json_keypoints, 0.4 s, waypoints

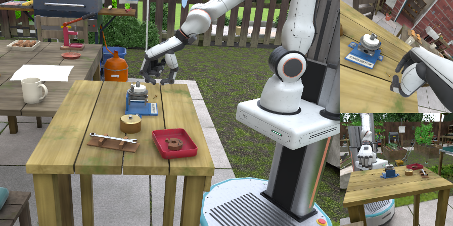R 470 -257 46, 1 1 -100, 77 -64 0, 4, tips 24 47 154, 26 83 156, 9 62 104, -14 57 93, -30 55 84. Base. Camera 1139 784 477, -53 -75 -40, -83 55 6
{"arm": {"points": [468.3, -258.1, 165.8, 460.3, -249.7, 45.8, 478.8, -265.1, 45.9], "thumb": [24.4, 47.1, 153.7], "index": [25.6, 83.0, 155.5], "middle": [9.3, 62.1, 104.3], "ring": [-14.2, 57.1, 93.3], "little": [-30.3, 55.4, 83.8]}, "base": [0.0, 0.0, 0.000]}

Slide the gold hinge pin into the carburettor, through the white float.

{"arm": {"points": [452.1, -268.1, 133.8, 446.3, -257.9, 13.8, 458.6, -279.3, 13.9], "thumb": [24.7, 47.7, 155.0], "index": [25.0, 85.6, 156.6], "middle": [9.1, 62.0, 105.1], "ring": [-14.2, 57.5, 94.3], "little": [-30.0, 55.8, 84.7]}, "base": [0.0, -0.1, 0.000]}
